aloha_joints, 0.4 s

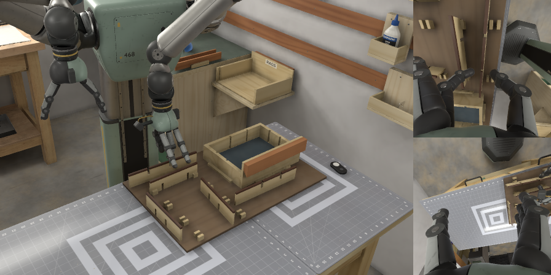R joints 156 54 -128 129 -84 39 64, 386 -293 301, 0 0 -100, 0 100 0, 126, tips 0 -75 145, 23 74 147, 0 74 147, -23 74 147. L joints 125 -4 -122 118 -48 12 -145, 390 -37 97, 9 1 -100, -99 -13 -9, 28, tips 0 24 145, 23 -101 131, 0 -22 146, -23 -101 131. Torso joints 846. Base. Camera 1470 -451 890, -75 39 -54, 44 90 4
[2.180, -0.068, -2.122, 2.056, -0.842, 0.218, -2.529, 0.22, 0.000, 0.024, 0.145, 0.023, -0.101, 0.131, 0.000, -0.022, 0.146, -0.023, -0.101, 0.131, 2.722, 0.944, -2.233, 2.249, -1.472, 0.675, 1.120, 1.00, 0.000, -0.075, 0.145, 0.023, 0.074, 0.147, 0.000, 0.074, 0.147, -0.023, 0.074, 0.147, 0.846, 0.000, 0.000, 0.000]

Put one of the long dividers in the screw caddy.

[2.153, -0.097, -2.137, 2.033, -0.841, 0.182, -2.516, 0.17, 0.000, 0.020, 0.145, 0.023, -0.103, 0.129, 0.000, -0.018, 0.146, -0.023, -0.103, 0.129, 2.721, 0.945, -2.234, 2.248, -1.472, 0.674, 1.118, 1.00, 0.000, -0.075, 0.145, 0.023, 0.074, 0.147, 0.000, 0.074, 0.147, -0.023, 0.074, 0.147, 0.846, 0.000, 0.000, 0.000]
